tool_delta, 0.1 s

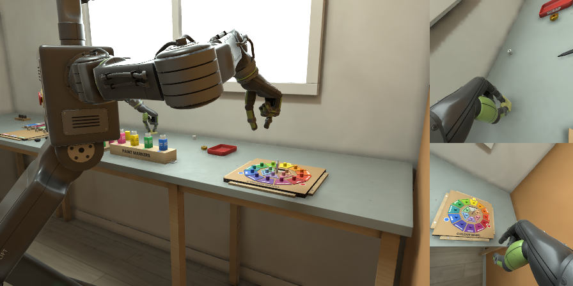R 121 150 839, 1 100 0, 87 -1 50, 13, tips 15 27 124, 15 67 125, 7 44 74, -10 40 66, -22 39 60. L -339 326 1672, 1 100 0, -96 1 -28, 1, tips 15 -36 124, 16 -59 125, 6 -44 70, -9 -40 62, -21 -40 56. Base. Camera 372, 0 23 97, 100 0 0

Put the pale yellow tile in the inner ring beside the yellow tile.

R500499500500500500499t500500500i500500500m500500500r500500500l500500500 L544477471500500501499t500496499i501504499m500500498r500500500l500499499 B500500500
